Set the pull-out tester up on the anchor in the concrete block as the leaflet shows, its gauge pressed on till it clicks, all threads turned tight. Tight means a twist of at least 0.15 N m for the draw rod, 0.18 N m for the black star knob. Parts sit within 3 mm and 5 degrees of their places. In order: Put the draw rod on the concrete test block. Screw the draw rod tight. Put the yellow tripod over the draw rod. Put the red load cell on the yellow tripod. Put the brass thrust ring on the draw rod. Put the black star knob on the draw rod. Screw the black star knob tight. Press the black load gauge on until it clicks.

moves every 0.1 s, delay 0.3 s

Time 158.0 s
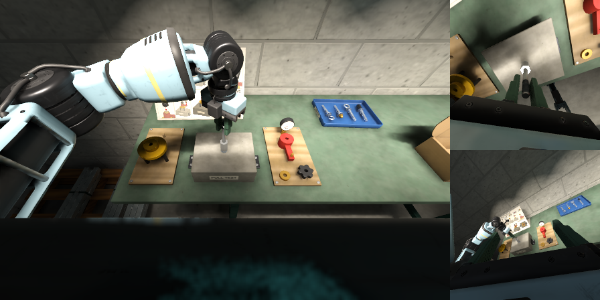C553 R587512248480523595593535511110e622569171 L499592335499600499586500449022e427545307 E500553

L500500500500445500500
L500500500500445500500
L500500500501446500500
L500500500501446500500
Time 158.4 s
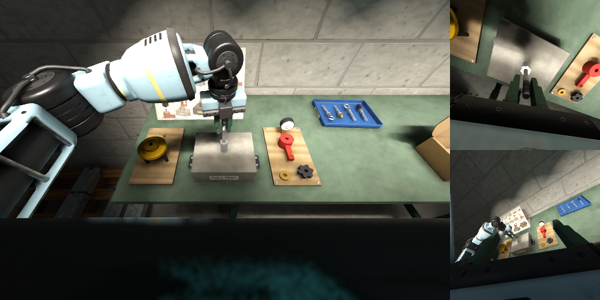C553 R587512248480523595593535511110e622569171 L499592335499600499596501528022e427546307 E500553

L500500500500446499500
L500500500500450499500
L500500500500469500500
L500500500499489500500
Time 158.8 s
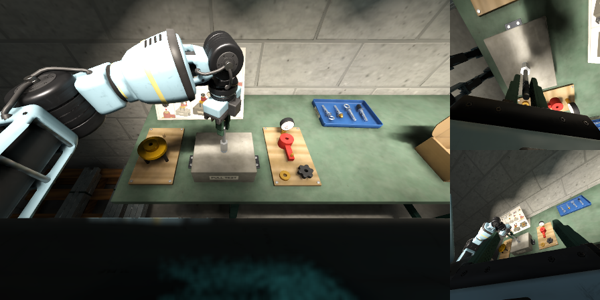C553 R587512248480523595593535511110e622569171 L499592335500600500534500594022e427547307 E500553

hold
L500500500500500500479
hold
hold
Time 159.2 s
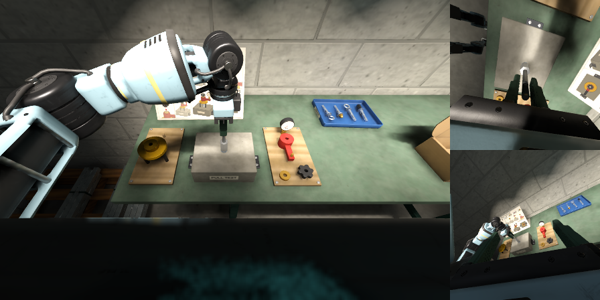C553 R587512248480523595593535511110e622569171 L499592335500600500496500600022e427547307 E500553

L500500499
L500500499500504500500
L500500499500523500500
L500500499500544500500
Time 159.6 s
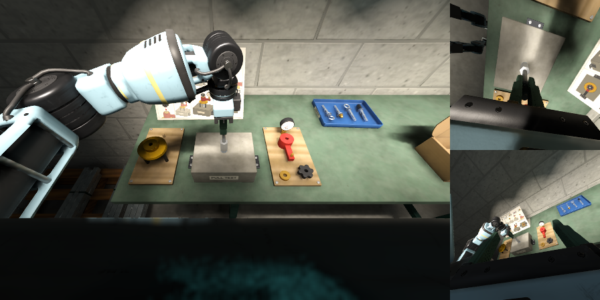C553 R587512248480523595593535511110e622569171 L499592335500600500496500600012e427547307 E500553

L500500499500553500500
L500500498500555500500
L500500498500555500500
L500500498500555500500
